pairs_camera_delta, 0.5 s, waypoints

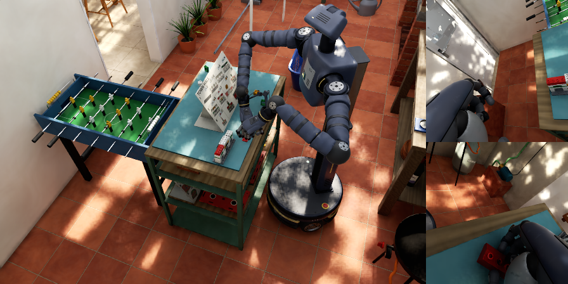R 217 -89 2099, 6 65 76, 22 73 -65, 17, tips 17 24 107, 17 68 108, 6 44 74, -10 40 66, -22 39 60. L 169 -26 1601, 7 65 76, 99 -15 3, 35, tips 15 -12 111, 15 -81 112, 6 -43 74, -10 -40 66, -21 -39 59. Base. Camera 2437, -7 -65 -76

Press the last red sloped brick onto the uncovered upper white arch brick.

R: position x=-1 y=-5 z=-5 grip=-16 thumb thumb_x=+1 thumb_y=+8 thumb_z=-2 index index_x=+2 index_y=-10 index_z=-4 middle middle_x=+0 middle_y=+0 middle_z=-5 ring ring_x=+0 ring_y=+0 ring_z=-5 little little_x=+2 little_y=+1 little_z=-5 | L: position x=+0 y=+0 z=+0 grip=+1 thumb thumb_x=+0 thumb_y=+0 thumb_z=+0 index index_x=+0 index_y=+0 index_z=+0 middle middle_x=+0 middle_y=+0 middle_z=-1 ring ring_x=+0 ring_y=+0 ring_z=-1 little little_x=+0 little_y=+0 little_z=+0 | base forward=+0 left=+0 turn_left=+0.0
